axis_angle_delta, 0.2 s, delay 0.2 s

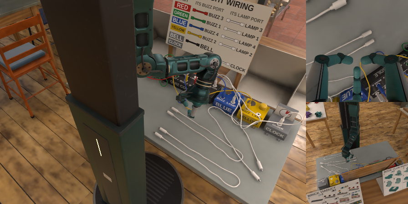R 229 -126 61, 7 28 -96, 86 47 20, 22, tips 0 -20 136, 17 10 136, -17 10 137. Base. Camera -417 -411 781, 57 43 -70, 60 -80 1

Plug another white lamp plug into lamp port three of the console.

position: -3.4 2.7 -1.0; rotation: 0.92 0.19 -0.35 14.9; gripper: 2.3; thumb: 0.0 0.0 0.0; index: 0.0 0.0 0.0; middle: 0.0 0.1 0.0
base: 0.0 0.0 0.0
